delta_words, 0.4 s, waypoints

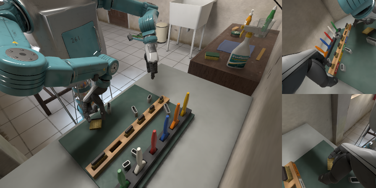R -197 473 386, 21 72 -66, -88 43 19, 40, tips 15 9 124, 15 85 126, 7 43 74. L 36 404 599, 0 100 0, -26 0 97, 26, tips 15 -18 124, 15 -75 125, 6 -44 74. Base. Camera 562, -2 67 75, 100 3 0

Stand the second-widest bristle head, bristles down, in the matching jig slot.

R left 18 down 9 away 40 tipaway 8 ccw 17 tipleft 19 open 1t500500500i500500500m500501500 L right 0t500500500m500500500
